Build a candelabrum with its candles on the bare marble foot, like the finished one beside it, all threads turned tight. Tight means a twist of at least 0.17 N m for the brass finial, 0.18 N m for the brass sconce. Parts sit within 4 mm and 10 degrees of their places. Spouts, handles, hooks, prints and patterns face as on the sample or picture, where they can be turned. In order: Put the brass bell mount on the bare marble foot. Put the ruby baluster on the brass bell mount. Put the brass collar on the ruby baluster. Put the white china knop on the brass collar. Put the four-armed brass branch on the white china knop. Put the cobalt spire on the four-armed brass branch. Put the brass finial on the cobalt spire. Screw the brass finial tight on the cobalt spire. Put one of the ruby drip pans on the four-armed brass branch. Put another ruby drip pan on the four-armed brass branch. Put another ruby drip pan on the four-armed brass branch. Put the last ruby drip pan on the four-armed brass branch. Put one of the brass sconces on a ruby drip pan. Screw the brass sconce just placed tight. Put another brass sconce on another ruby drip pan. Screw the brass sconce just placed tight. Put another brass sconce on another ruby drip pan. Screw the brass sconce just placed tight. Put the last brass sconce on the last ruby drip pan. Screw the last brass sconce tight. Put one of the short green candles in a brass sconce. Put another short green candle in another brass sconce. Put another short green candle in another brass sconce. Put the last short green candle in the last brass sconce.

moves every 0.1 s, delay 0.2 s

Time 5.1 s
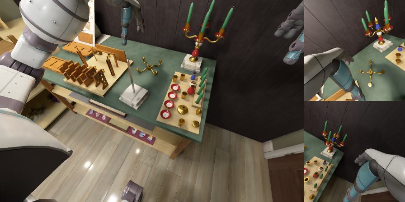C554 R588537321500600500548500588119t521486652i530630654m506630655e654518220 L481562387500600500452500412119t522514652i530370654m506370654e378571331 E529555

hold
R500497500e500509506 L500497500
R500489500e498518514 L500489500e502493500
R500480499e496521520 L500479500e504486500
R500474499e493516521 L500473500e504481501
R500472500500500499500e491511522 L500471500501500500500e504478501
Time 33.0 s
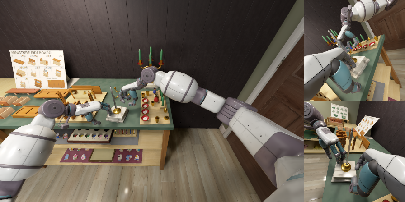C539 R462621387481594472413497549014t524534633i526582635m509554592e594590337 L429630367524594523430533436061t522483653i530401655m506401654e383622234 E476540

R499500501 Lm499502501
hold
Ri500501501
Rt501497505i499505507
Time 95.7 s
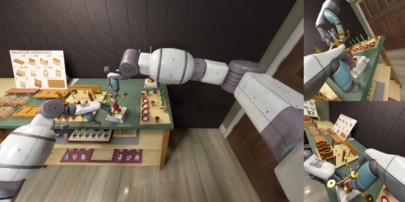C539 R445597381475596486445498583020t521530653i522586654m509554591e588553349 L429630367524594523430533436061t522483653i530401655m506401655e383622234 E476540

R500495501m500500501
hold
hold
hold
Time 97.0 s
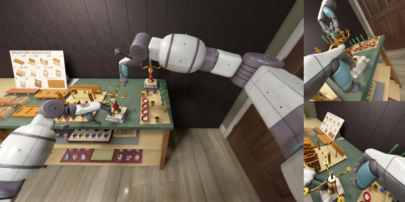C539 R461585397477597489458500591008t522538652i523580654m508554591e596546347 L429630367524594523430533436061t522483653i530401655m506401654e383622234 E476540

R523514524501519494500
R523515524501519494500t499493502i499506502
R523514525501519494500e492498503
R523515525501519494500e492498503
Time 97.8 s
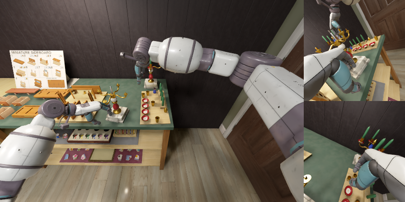C539 R482595418488599500510502600012t521535654i523582655m508554593e594545348 L429630367524594523430533436061t522483653i530401655m506401654e383622234 E476540

R524516527501519494500e485503504 L500504500
R527520529501518494500e485505504
R529526531500516495500e487508503
R529531531500511496500e492511501 Lm500503501
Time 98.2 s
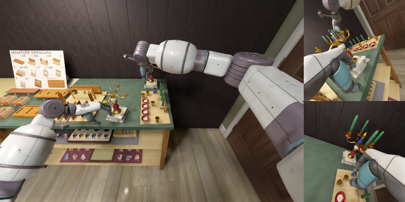C539 R492600429496600502535500594012t521535654i523582655m508554593e588546350 L429630367524594523430533436061t522483653i530401655m506401654e383622234 E476540

R527533529501506498500e497513500
R520534520e501513499
R512530512
R504518505501500500500
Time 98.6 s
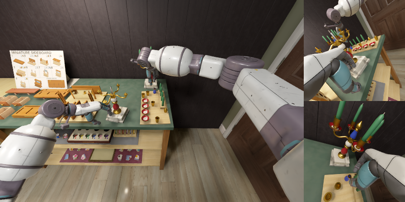C539 R502610439501600502550498587012t521535654i523582655m508554593e585550350 L429630367524594523430533436061t522483653i530401655m506401654e383622234 E476540

R501508502 Lm500502500
L500504500
Lm499502500
hold
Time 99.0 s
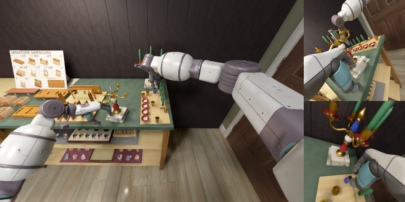C539 R507619444501600503551497586012t521535654i523582655m508554593e585553350 L429630367524594523430533436061t522483653i530401655m506401655e383622234 E476540

hold
hold
R500501501 Lm500502500
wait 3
R500512501
R500522501
R501528500
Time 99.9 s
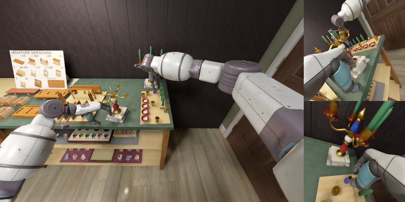C539 R507620444501600503551497586012t521535654i523582655m508554593e585553350 L429630367524594523430533437061t522483653i530401655m505402654e383622234 E476540

R500522500
R500513500 Lm501502501
hold
Lm501501501
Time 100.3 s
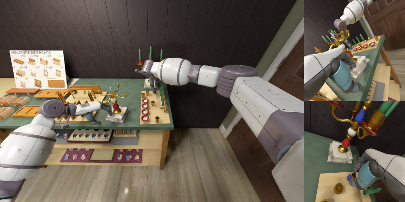C539 R507629444501600503551497586012t521535654i523582655m508554593e584558350 L429630367524594523430533437061t522483653i530401655m506402654e383622234 E476540

Rt500504500i500498500
R500501501t500507500i500494500
hold
Rt500506500i501494500 Lm500501500
Rt500501500i500498500
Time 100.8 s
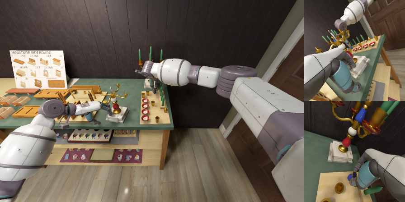C539 R507629444501600503551497586008t521538654i523580655m508554593e584558350 L429630367524594523430533436061t522483653i530402655m506401655e383622234 E476540

Rt501506498i501494498m500500499
Rt502512496i502489496m500500496 Lm499502500
Rt502515495i503486495
Ri502487496m500500496
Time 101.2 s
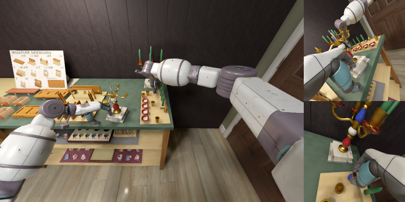C539 R507629444501600503551497586004t521541654i524576655m508554593e584558350 L429630367524594523430533436061t522483653i530401655m506401654e383622234 E476540

Ri502486496m500500496
Rm500500496
Rm500500496
hold
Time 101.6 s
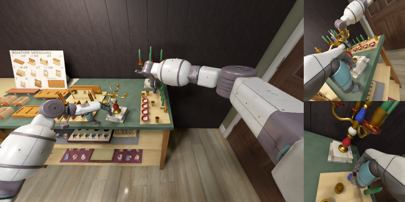C539 R507630444501600503551497586002t521542653i524575655m508554588e584558350 L429630367524594523430533436061t522483653i530401655m505401654e383622234 E476540

Rm500500496
hold
Rm500500496 Lm500501501
R500495500
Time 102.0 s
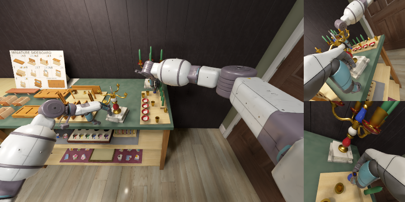C539 R507630444501600503551497586002t521542653i524575655m509554583e584558350 L429630367524594523430533437061t522483653i530401655m505401654e383622234 E476540

R499486500m500501498e501490501 Lm501501501
R497472498
R494460495
R488454488499499499500 Lm500501500
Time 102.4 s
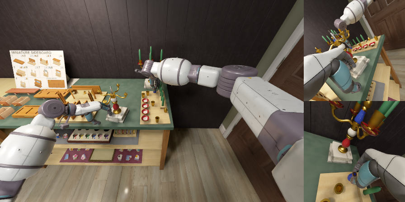C539 R507627444501600503551497586002t521542653i524575655m509555579e585557350 L429630367524594523430533437061t522483653i530401655m506401655e383622234 E476540

R479454480499497499500e499479502
R473460474500492500500e502481501
R472466473500486500500e507484499
R476473475499482500500e509488498
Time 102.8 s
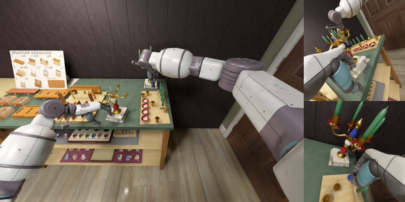C539 R502610439502600503549497587002t521542653i524575655m509555579e585550350 L429630367524594523430533436061t522483653i530401655m506401654e383622234 E476540

R478477479499480500500e509490498
R480481481499479500500e511492497
R481482482499479500500e511493497
R482482483500480501500e511493497 L500504500
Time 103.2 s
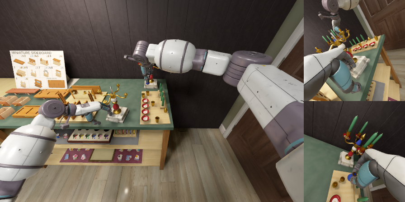C539 R492598429501600503529497596002t521542653i524575655m509555579e588545350 L429630367524594523430533436061t522483653i530401655m506401654e383622234 E476540

R482483483500480501500 Lm499501501
R483483483500480500500
R483482483499479500500
R482482483499479501500
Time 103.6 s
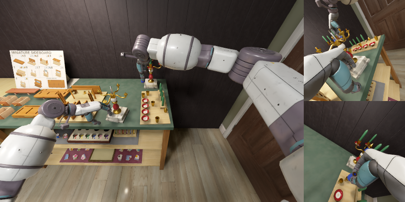C539 R485591422500600504500496600003t521542653i524575655m509555579e592542349 L429630367524594523430533436061t522483653i530401655m506401654e383622234 E476540

R482483483499480501500e506493498
R482483483499480501500
R482483483499480500500
R482483483500480500500 Lm500502500
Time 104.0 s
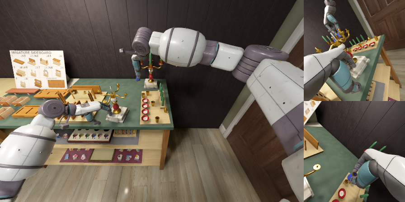C539 R479584415500600503475497597003t521542653i524575655m509555579e595539348 L429630367524594523430533437061t522483653i530401655m505401655e383622234 E476540

R482483484500480501500
R483483484499480501500
R482483483499480500500e496494501 Lm501502500
R481483482499480500500e493493502
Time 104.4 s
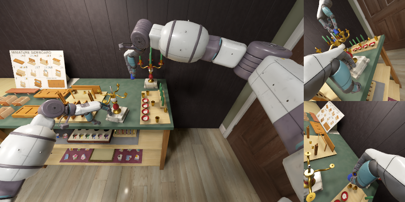C539 R471576407499600503446497584003t521542653i524575655m509555579e595537348 L429629367524594523430533437061t522483653i530401655m505401654e383622234 E476540

R479483480500480500500e493495502
R475485476499480501500e487497504 Lm500501500
R470486471499481501500e483498505
R466491467499485500500e478497506
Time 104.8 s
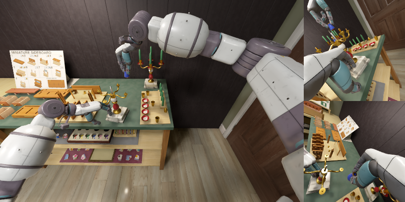C539 R464570401499600502427497569003t521542653i524575655m509555579e593535348 L429630367524594523430533436061t522483653i530401655m506401654e383622234 E476540

R464500465500491500500e476497506 Lm500502501
R469508470
R479515479t503513496
R489514489
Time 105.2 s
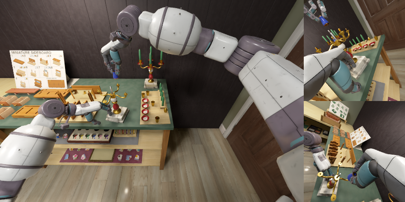C539 R450565387498600502413497549003t521542653i524575655m509555579e585534351 L429630367524594523430533436061t522483653i530401655m506401654e383622234 E476540

R496508497
R499502500
hold
hold
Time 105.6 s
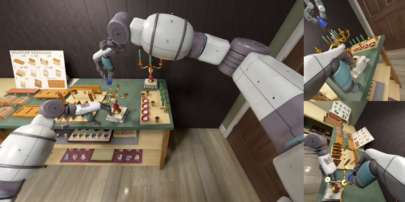C539 R444570381498600502413497548003t522542653i524575655m509555579e581536351 L429630367524594523430533436061t522483653i530401655m506401655e383622234 E476540

hold
R501503502500500501500
R501505502500500502500
R502507502500500502500
R501506501500500502500
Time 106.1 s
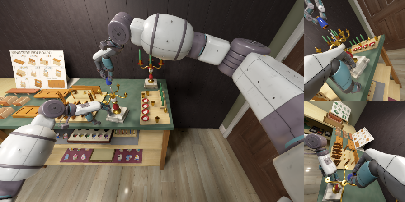C539 R444570381497600502413497548003t522542653i524575655m509555579e581536352 L429630367524594523430533436061t522483653i530401655m506401655e383622234 E476540

R500506501
R499505501
R500505501
R500505501
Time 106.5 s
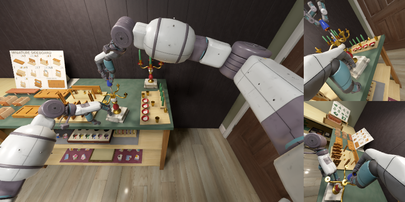C539 R445573381494600502413494548003t522542653i524575655m509555579e583538351 L429630367524594523430533436061t522483653i530401655m506401655e383622234 E476540

R500506500
R500506500
R500506500 Lm499501500
R500505501
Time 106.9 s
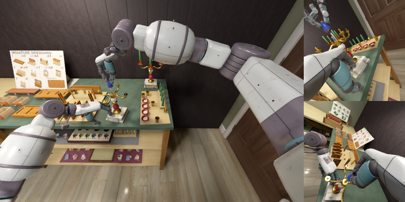C539 R445574381494600502413494548003t522542653i524575655m509555579e583539351 L429630367524594523430533436061t522483653i530401655m506401655e383622234 E476540

R499505501
R499506501
R499506500
R500506500 Lm500502500
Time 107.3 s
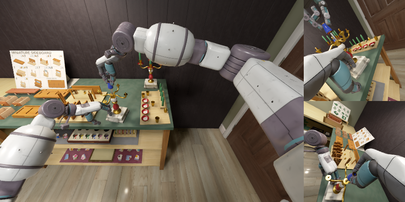C539 R445577381494600502413494548003t522542653i524575655m509555579e583541351 L429630367524594523430533437061t522483653i530401655m505401654e383622234 E476540

R500504501501500500500
hold
Lm501502500
hold
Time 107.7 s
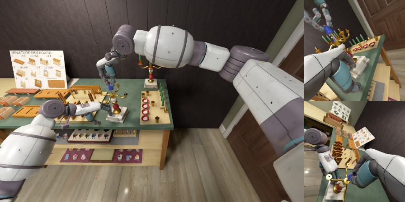C539 R445579381495600502413494548003t522542653i524575655m509555579e584542351 L429630367524594523430533437061t522483653i530401655m505401654e383622234 E476540

hold
R500506500e501499500 Lm500502501
R500513500
R500517501
R500517501
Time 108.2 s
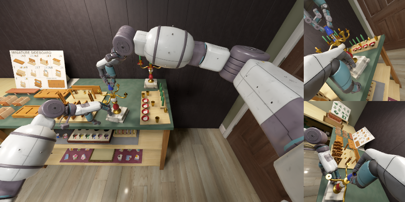C539 R445580381494600503413494548003t522542653i524575655m509555579e584541351 L429630367524594523430533436061t522483653i530401655m506401654e383622234 E476540

R500514501
R500510501
R500504501
hold
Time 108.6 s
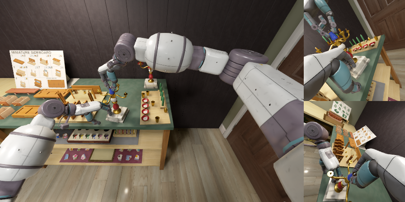C539 R445586381495600502413494548003t522542653i524575655m509555579e584544351 L429629367524594523430533436061t522483653i530401655m506401655e383622234 E476540

hold
Rt501507498i501493498
Rt500499500i500499500
Ri500501500
hold
Rt500499500i500501500 Lm500502500
Ri500501500
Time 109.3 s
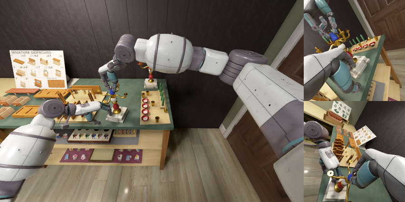C539 R445586381495600503413494548005t522540653i524576655m509555579e584544351 L429630367524594523430533436061t522483653i530401655m506401655e383622234 E476540

Rt500495500i499505500m500500501
Rt500494500i499505499m500499506
Rt500496500i499503500m500499505
Rm500499509
hold
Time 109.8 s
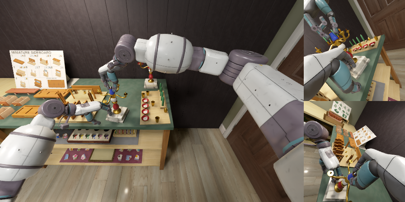C539 R445586381495600503413494548011t522536653i523581655m509555581e584545351 L429630367524594523430533436061t522483653i530401655m506401654e383622234 E476540

Rm500500506
R500496500
R502488500m500500503
R510481499
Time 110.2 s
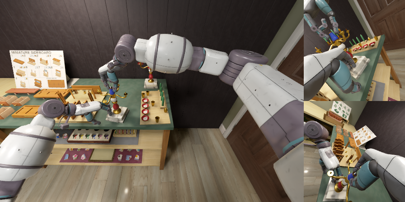C539 R445586381495600503413494548013t522535653i523582655m509554590e584545351 L429630367524594523430533436061t522483653i530401655m506401654e383622234 E476540

R523478497e522488494
R533481495e531489491
R536487494t499500500e534493489
R528496495
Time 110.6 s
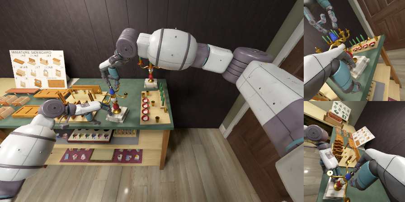C539 R449580380495600503413494548013t522535653i523582655m509554592e589542350 L429630367524594523430533437061t522483653i530401655m506401654e383622234 E476540

R514498498
hold
L499505500
hold
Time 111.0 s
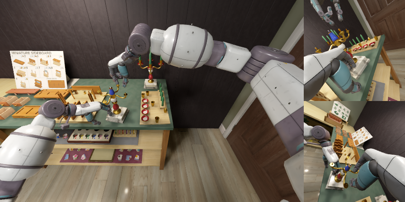C539 R460577379494600503413493548013t521535653i523582655m509554592e598541347 L429630367524594523430533436061t522483653i530401655m506402654e383622234 E476540

hold
L500507500
L500510500
L500512500m500502501
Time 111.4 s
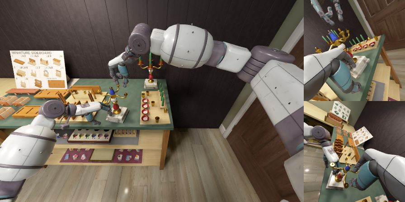C539 R460577379494600502413494548013t521535653i523582655m509554592e598541347 L429630367524594523430533437061t522483653i530401655m506401654e383622234 E476540

L500512500
R499501502 L500512501
L500512501497500501500
hold
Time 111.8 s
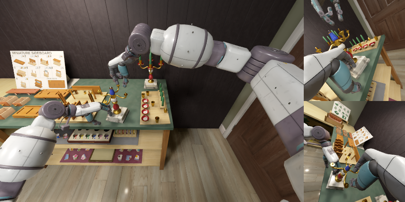C539 R460577379494600503413494548013t521535653i523582655m509554592e598541347 L429631367525594524431535437062t522483653i530401655m506400654e383623234 E476540

Lm500503502
hold
Rt500498500i500502500m500501501
Rt500488502i500514502m499502511
Rt500472503i504531502m498517541 Lm499504502
Rt501464500i509538499m498551557
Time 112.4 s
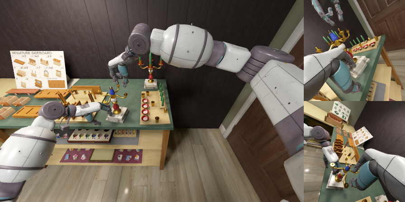C539 R460577379494600503413494548013t521534653i523582655m509554593e598541347 L429631367525594525431535437061t522483653i530401655m506401654e383623234 E476540

Rt501465497i506533496m500565547
Rt500476496i507519496m502553520
Rm503531503
Rm502515500
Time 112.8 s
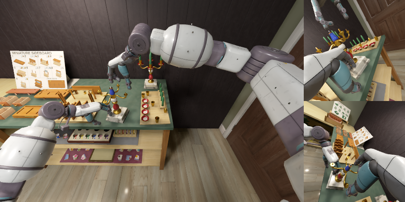C539 R460577379494600503413494548091t522499655i530622656m507598651e598541347 L429631367525594525431535437061t522483653i530401655m506401655e383623234 E476540

hold
R504502503499498500500t500504501i500498500m500492500 L500513501
R513503504499496500500t500508502i500495500m500489500 L500515501
R520505506500494499500t500510501i500493499m500490499
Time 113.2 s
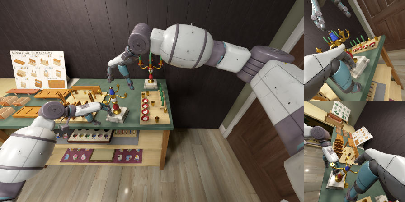C539 R460577379494600503413494548119t521486652i533626655m509630655e598541347 L429631367525593525431535437061t522483653i530401655m506401655e383623234 E476540

R523506506500493499500t500511500i501496498m500492499
R522507506499492499500t500511500i501497498m500491500 Lm500504501
R522507506499492499500t500510500i501496499m500490500 L500515501
R521508506500492499500t500511500i500493500m500489500
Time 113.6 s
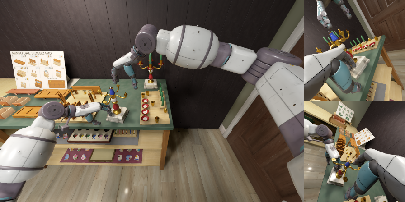C539 R467578380495600502409494541099t522497653i533616656m509617654e604542345 L428631367525593525431536437061t522483653i530401655m505401655e383623234 E476540

R521508506500493499500t500511500i500490500m500489500e516501492 L500515501
R521509506499493499500t500511500i500489500m500489500e516501492
R521509506499493499500t500510500i500489500m500489500e513502493
R520511506499493499500t500510500i500489500m500489500e513505493
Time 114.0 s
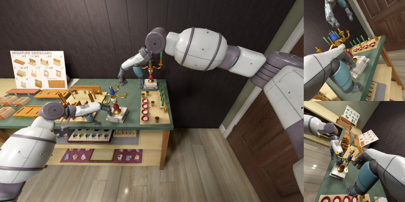C539 R476580381496600502405495531076t521510653i534609655m509604654e611544342 L429631367526593525431536437062t522483653i530401655m506401654e383624233 E476540

R520511506500493499500t500509500i500489500m500489500e514504492
R520512506500493499500t500509500i500489500m500489500
R519513506499494499500t500509500i500489500m500495500 Lm500505502
R518515505499494499500t500508500i500494500m500496500
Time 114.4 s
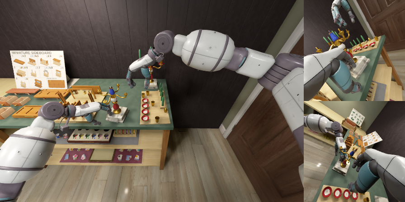C539 R483583382496600501403496523053t521521653i534597655m509592654e617545338 L429630367526593526431536437062t522483653i530401655m506401654e383623233 E476540

R518515505499494499500t500503500i500494500 L500516501
R518515505500494499500t500499500i500499500m500500501
R517517505499494499500t500503499i500496499m500498499
R516518506500494499500t500501500i500499500m500499500
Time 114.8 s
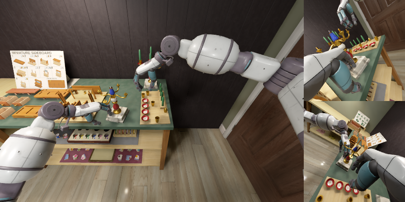C539 R493588384497600501401497513032t521531653i534585655m509583654e621547335 L429630367526593526431536437062t522483653i530401655m506400654e383623233 E476540

R515519505499495499500t500503500i500498500
R515519505500495499500t500506499i499497500m500497500 Lm500506502
R514519505499495499500t500501500i499500500m500501500
R515519505500495499500i500501500m500501500e505502496 Lm500506501
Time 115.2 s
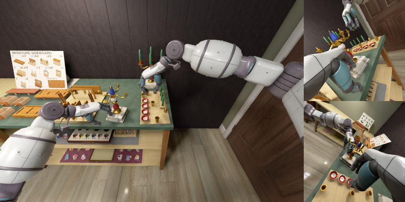C539 R500595385498600500400498505029t522532653i534582655m509582654e625550333 L428630367526593526431536437062t522483653i530401655m506400654e383624233 E476540

R515519505500496499500e508501494
R515518505500496499500
R515519504499496499500 L501516501m499506501
R515519504499497499500 Lm499507501
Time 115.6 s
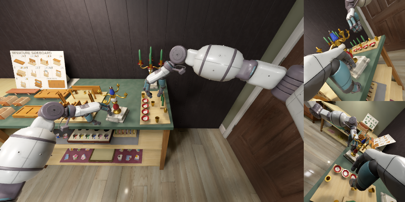C539 R506602386499600501400499498028t521534653i533582655m509583654e627551331 L428630367526593526431536437062t522483653i530401655m506401654e383624233 E476540

R516519504500497500500
R516518504500498500500
R516518504499498500500
R515517504
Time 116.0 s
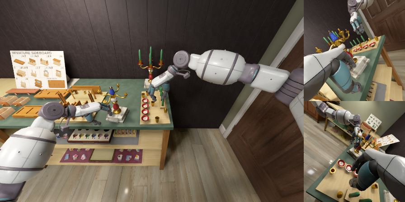C539 R512608387500600500400500493028t521534653i534582655m509583654e630553329 L429630367526593526431536437061t522483653i530401655m505401654e383624233 E476540

R515518504500499499500
R516518503
R516518503 Lm500506502
R512514503
